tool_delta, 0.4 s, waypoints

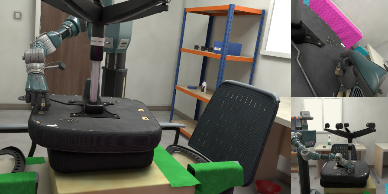R -355 322 1061, 3 100 -8, 44 -9 -90, 0, tips 10 38 106, 25 53 108, 6 44 73, -10 41 66, -21 40 60. Camera 1144, 2 21 98, 99 -11 0

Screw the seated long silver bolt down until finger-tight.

R500500500t506501498i496499498m500500500r500500500l500500500
